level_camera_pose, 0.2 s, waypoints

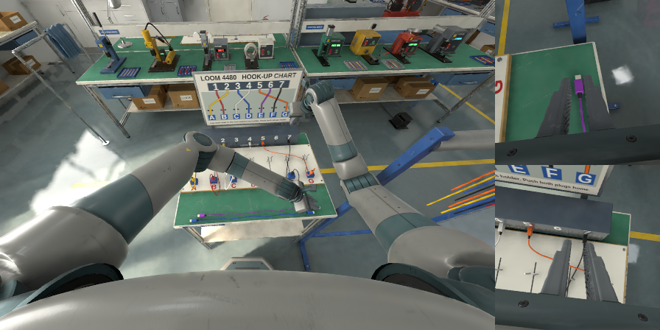R 228 532 633, -3 87 50, 100 0 6, 19. L 316 740 297, 70 71 4, 6 -1 -100, 19. Base. Head 0 54. Camera 1594, 0 82 58, 100 0 0
R557633408497587550600500506019 L579685324570571504506499400019 B500500500 E500500

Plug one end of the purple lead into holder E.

L581687325571571503504500400019
